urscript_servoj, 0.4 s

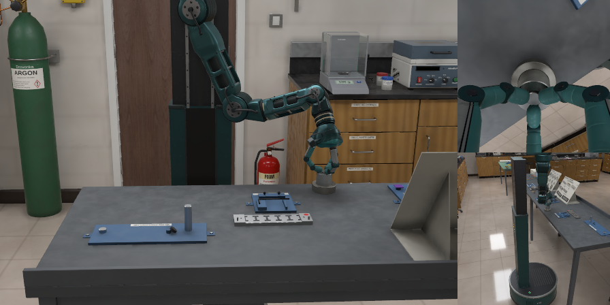R joints -73 18 90 -31 -82 -131, 265 407 60, 0 0 -100, -94 -35 0, 14, tips 0 -15 137, 14 8 136, -13 7 136. Torso joints 768. Base. Camera 1927 93 640, -96 1 -30, 0 100 0
servoj([-1.2702, 0.3178, 1.5792, -0.5367, -1.4391, -2.2861])
rq_move(231)
set_thumb([0.000, -0.015, 0.137])
set_index([0.014, 0.008, 0.136])
set_middle([-0.013, 0.007, 0.136])
set_torso([0.768])
set_base([0.000, 0.000, 0.0000])

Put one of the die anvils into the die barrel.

servoj([-1.2704, 0.3169, 1.5757, -0.5376, -1.4350, -2.2839])
rq_move(234)
set_base([0.000, 0.000, 0.0006])
